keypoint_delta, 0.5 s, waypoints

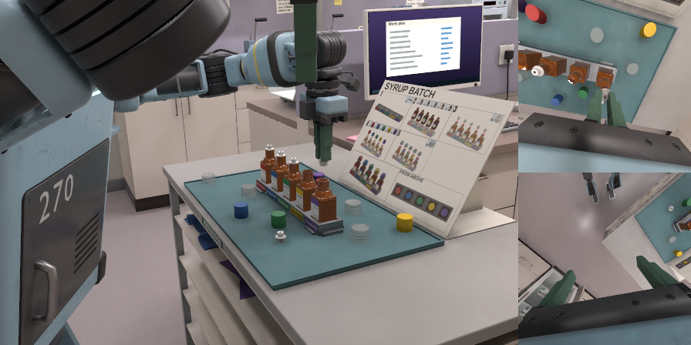R 49 56 554, 0 100 0, 9 0 100, 110. L 118 282 970, 0 100 -1, 39 -1 -92, 11. Base. Camera 457, -2 31 95, 100 5 0

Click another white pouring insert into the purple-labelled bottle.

R500500500500500500500500500 L499546499497500512505500492 B500500500
